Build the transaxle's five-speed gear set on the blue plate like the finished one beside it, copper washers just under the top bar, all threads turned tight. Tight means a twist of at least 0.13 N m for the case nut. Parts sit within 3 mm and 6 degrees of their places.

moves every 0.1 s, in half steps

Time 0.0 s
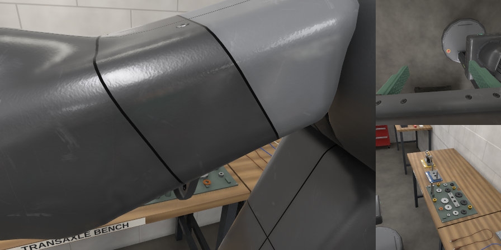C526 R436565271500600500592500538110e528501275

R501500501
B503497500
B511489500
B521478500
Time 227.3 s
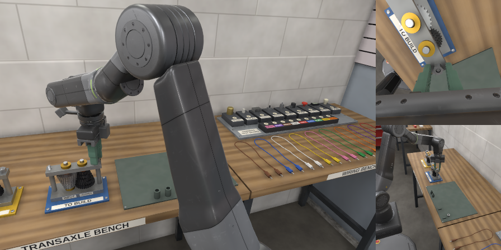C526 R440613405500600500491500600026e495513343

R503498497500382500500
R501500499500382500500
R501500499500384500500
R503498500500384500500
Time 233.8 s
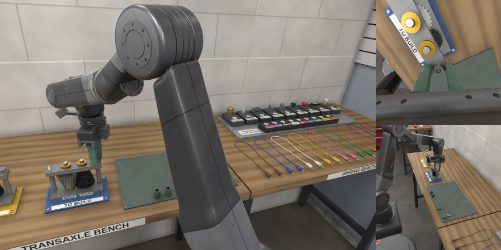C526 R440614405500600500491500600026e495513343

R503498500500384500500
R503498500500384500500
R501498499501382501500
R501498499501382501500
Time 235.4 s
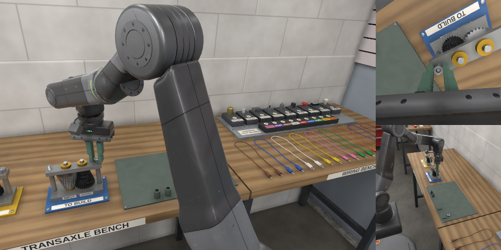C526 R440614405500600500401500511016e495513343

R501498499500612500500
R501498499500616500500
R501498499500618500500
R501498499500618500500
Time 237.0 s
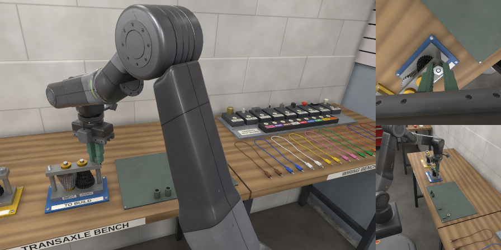C526 R440614405500600500590500456016e495513343

R501498499500618500500
R501498499500618500500
R501498499500618500500
R501498499500616500500
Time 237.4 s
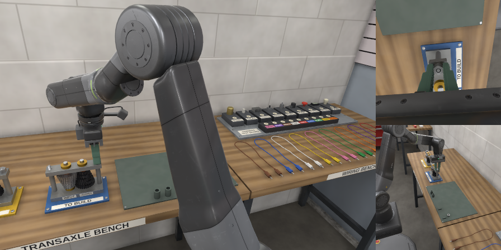C526 R440614405500600500524500403016e495513343

R501498499500616500500
R501498499500610500500
R501498499500570500500
R501498499500526500500
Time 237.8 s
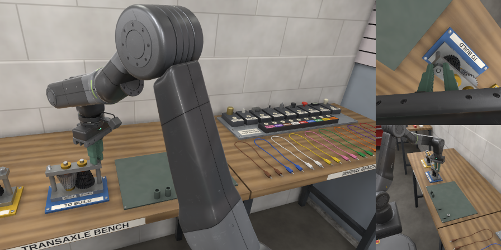C526 R440614405500600500462500407016e495513343

hold
hold
R501498499500500500510
hold
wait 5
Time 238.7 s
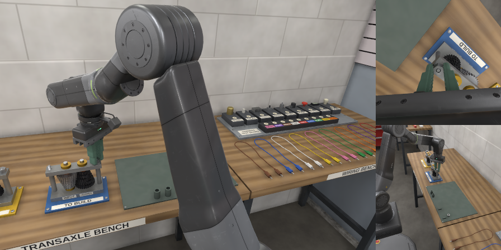C526 R440614405500600500462500408026e495513343

hold
R501500499500492500500
R501498499500450500500
R503498500501408501500
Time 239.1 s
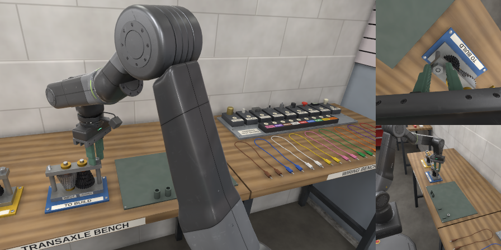C526 R440614405500600500476500403026e495513344

R503498500501388501500
R504498498500384500500
R503498497500382500500
R501498499500382500500
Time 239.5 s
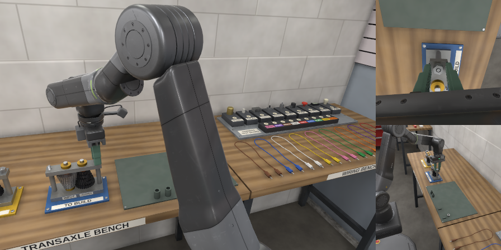C526 R440614405500600500557500418026e495513343

R501498499500382500500
R501500499500382500500
R503500500500382500500
R503498500500384500500
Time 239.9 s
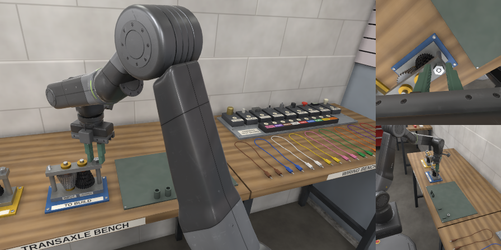C526 R440614405500600500600500492026e495513343

R503498497500384500500
R503498497500382500500
R501498499500382500500
R503498500500382500500
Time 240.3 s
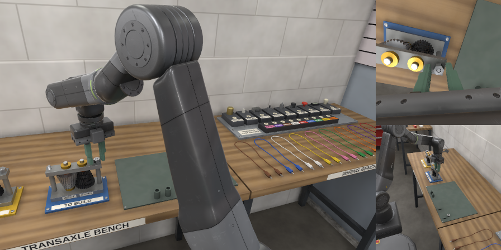C526 R440614405500600500571500571026e495513343

R503498500500382500500
R501498499500384500500
R501498499500384500500
R503498497500382500500
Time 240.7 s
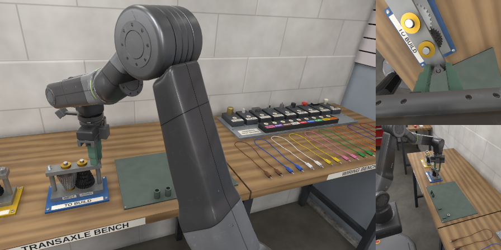C526 R440614405500600500492500600026e495513344

R504498498501382501500
R503498500501382501500
R501498499500384500500
R501498499500384500500
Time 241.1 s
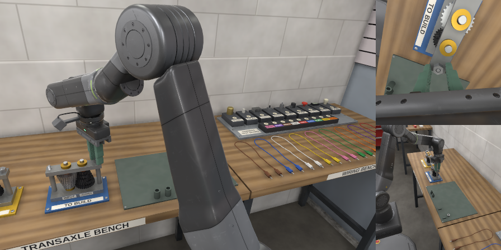C526 R440614405500600500418500558026e495513343

R501498499500382500500
R503498500500390500500
R503500500500430500500
R503500497500474500474
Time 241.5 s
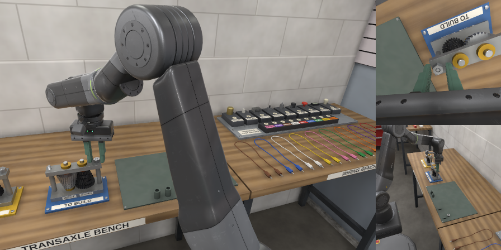C526 R440614405500600500401500488026e495513344

R503498497
hold
hold
hold
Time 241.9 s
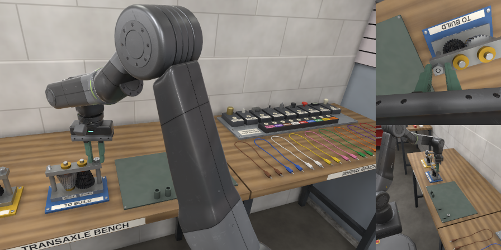C526 R440614405500600500401500486023e495513343

hold
R501498499500508500500
R501498499500548500500
R501498499500588500500
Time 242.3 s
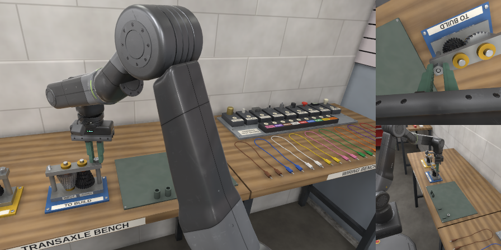C526 R440614405500600500400500501016e495513343

R501498499501608501500
R501498499501612501500
R501498499500612500500
R501498499500612500500
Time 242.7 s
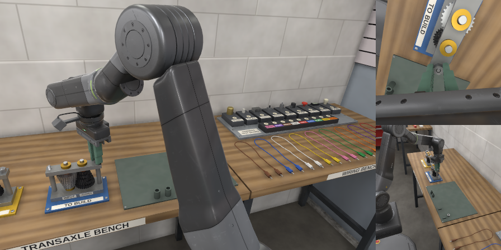C526 R440614405500600500432500574016e495513343

R501498499500614500500
R501498499500614500500
R501498499500612500500
R501498499500612500500
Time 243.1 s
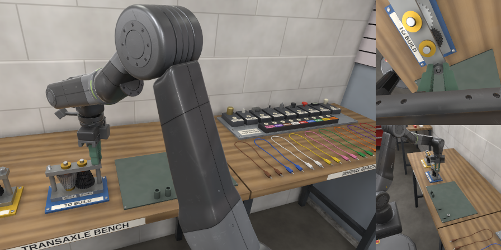C526 R440614405500600500509500600016e495513343

R501498499500612500500
R501498499500612500500
R501498499500614500500
R501498499500614500500
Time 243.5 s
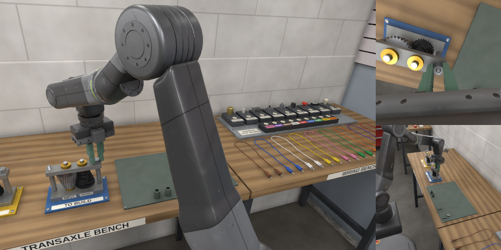C526 R440614405500600500580500559016e495513343

R501498499501612501500
R501498499501612501500
R501498499500612500500
R501498499500612500500
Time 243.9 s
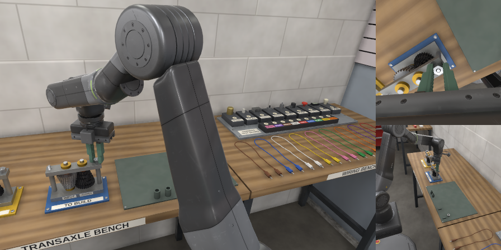C526 R440614405500600500598500480016e495513343

R501498499500614500500
R501498499500612500500
R501498499500598500500
R501498499500580500500
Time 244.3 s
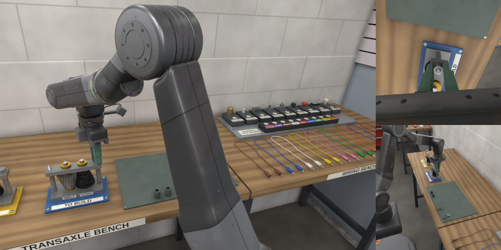C526 R440614405500600500555500416016e495513343

R501498499500550500500
hold
hold
hold
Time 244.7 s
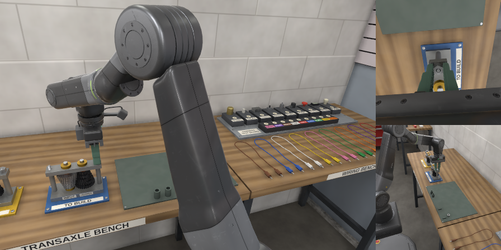C526 R440614405500600500536500407016e495513344

R501498499501518501500
R501498499501530501500
R501498499500524500500
R501498499500512500500
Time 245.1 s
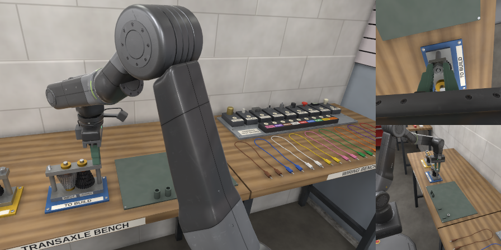C526 R440614405500600500524500403017e495513343

hold
hold
R501498499500502500510
hold
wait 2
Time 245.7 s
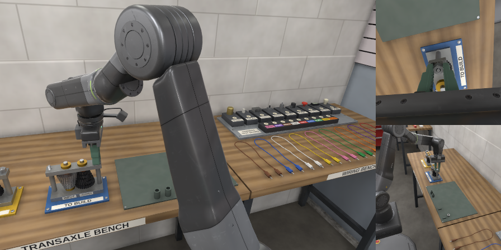C526 R440614405501600500523500403023e495513343

hold
hold
hold
hold
R506480500500496500500
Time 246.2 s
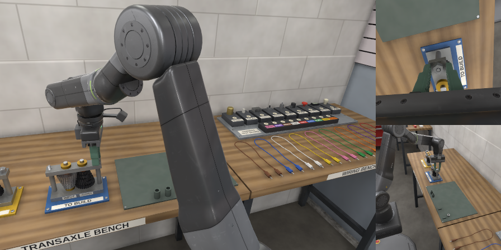C526 R440614405500600500522500403027e495513343

R513464501500490500500
R533460506501476501500
R556470510500462500500
R583482516500446500500
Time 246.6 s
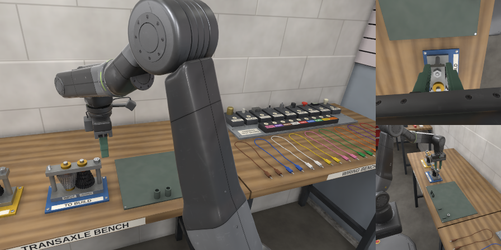C526 R448607407500600500543500410027e500510341

R600494521500432500503
R610502522500426500500
R610510522500424500500
R609514523500424500500
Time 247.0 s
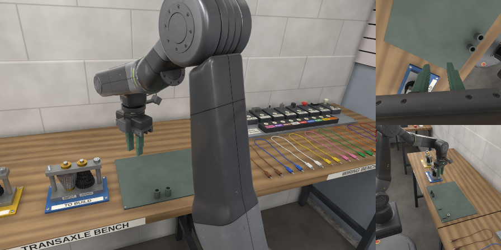C526 R472608412499600500584501446030e511507340

R609516523500426500500
R607520522501426499500
R607522522501424499500
R607524522501424499500
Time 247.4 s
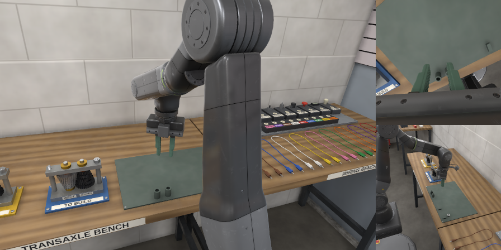C526 R495613417499600500600501498030e518506342

R607526522501426499500
R604528522501426499500
R604532522500426497500
R604532522500426497500
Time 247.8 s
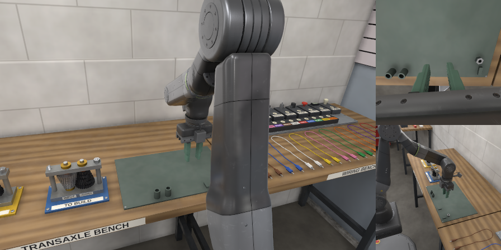C526 R517619422500600500586501550030e524506347

R603534521501426499500
R601538519501426499500
R596540520501430499500
R573538515501446499500
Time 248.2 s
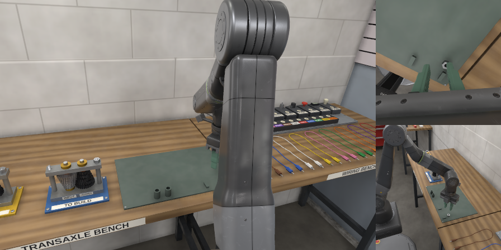C526 R538628427499600500550500587030e530509355

R546532509501462499500
R521518503501480499500
hold
R499498499500498500500
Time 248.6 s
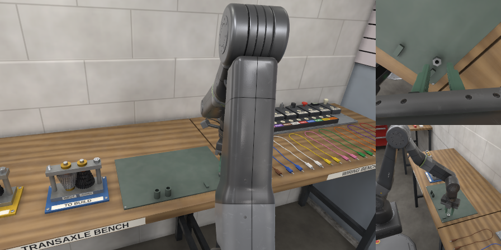C526 R543631428500600500539500592030e532511359

hold
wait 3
R498498496
hold
hold
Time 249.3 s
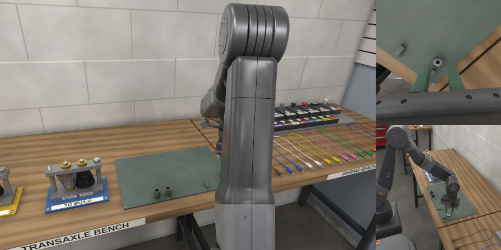C526 R542631428500600500538500592030e532511359

R499498499
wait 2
R497516497
R496532496
R497530497
